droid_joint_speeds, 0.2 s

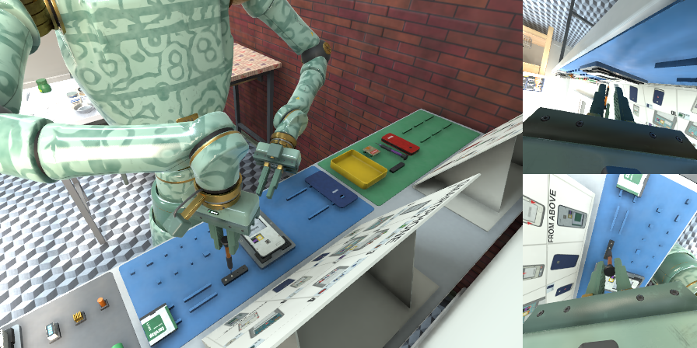R joints 76 23 -84 85 105 -105 -28, 500 -103 115, 0 -1 -100, -85 -53 1, 17. L joints 23 49 -65 113 36 -16 8, 380 73 50, 46 -76 -46, 86 51 1, 16. Torso joints 370. Base. Camera 793 -236 542, -62 45 -64, 59 80 -1

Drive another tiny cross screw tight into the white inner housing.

[-0.02, 0.00, 0.00, -0.01, -0.02, 0.02, -0.02, 1.00, 0.00, 0.00, 0.00, 0.00, 0.00, 0.00, 0.00, 0.85, 0.000, 0.000, 0.000, 0.00]
